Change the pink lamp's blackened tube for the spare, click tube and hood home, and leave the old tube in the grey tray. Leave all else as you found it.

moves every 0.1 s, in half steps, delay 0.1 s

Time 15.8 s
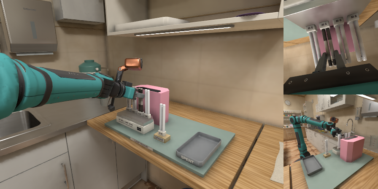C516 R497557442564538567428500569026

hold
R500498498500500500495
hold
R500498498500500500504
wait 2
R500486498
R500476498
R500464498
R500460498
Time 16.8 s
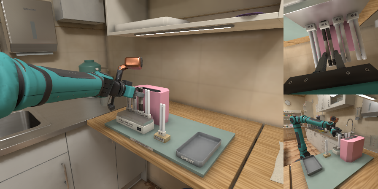C516 R498556442564538567428500569025

R500470498
R500480498
hold
hold
hold
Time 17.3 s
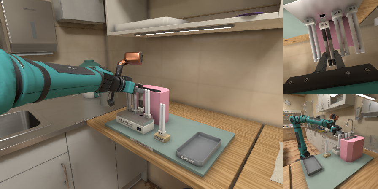C516 R498551442564538567428500569025

R490492488494500506500
R483488478484500516500
R471480463473500525500
R463478455467500533500
R463476451463500537500
R471478447461498539500
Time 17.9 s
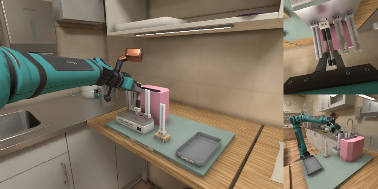C516 R495550438560551562428500569025

R496484438459498539500
R522488427459498539500
R548492415459500539500
R568496408459500539500
R580498406459500539500
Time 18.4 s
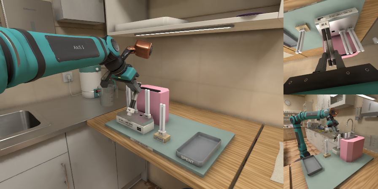C516 R494547426543578545428500569025

R588500404459500539500
R590500404459500539500
R590500404459500537500
R592506410459500537500
R594512418459502537500
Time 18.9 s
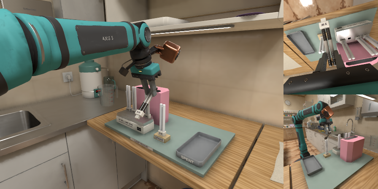C516 R510547409520595523427499569025

R600526430457502537500
R601536443459502537500
R591538456463500533500
R575534468469500527500
R551522477
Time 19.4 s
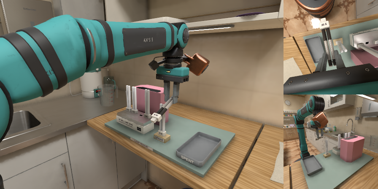C516 R528552397497600498427499569025

R528514485488500508500
R512506492
hold
R500498498498500500500
hold
